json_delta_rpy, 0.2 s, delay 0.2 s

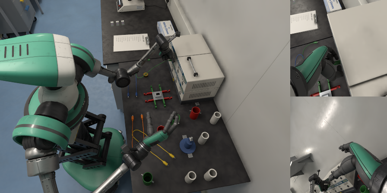R 503 -68 342, 8 98 16, 92 -14 37, 96, tips 15 -12 123, 21 106 124, 4 106 125, -13 107 122, -28 104 102. L 574 450 156, 52 -24 -82, 27 -86 43, 11, tips 16 -29 106, 18 -66 108, 7 -44 68, -10 -40 60, -22 -40 56. Base. Camera 474 -457 1016, -6 58 -82, 100 9 -1

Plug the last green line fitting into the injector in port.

{"left": {"position": {"x": -11.5, "y": 4.8, "z": 13.5}, "rotation": {"roll": 0.5, "pitch": 0.0, "yaw": -0.2}, "grip": 0.14, "ring": {"ring_x": 0.1, "ring_y": 0.1, "ring_z": 1.5}, "little": {"little_x": -0.6, "little_y": -0.1, "little_z": 1.4}}}
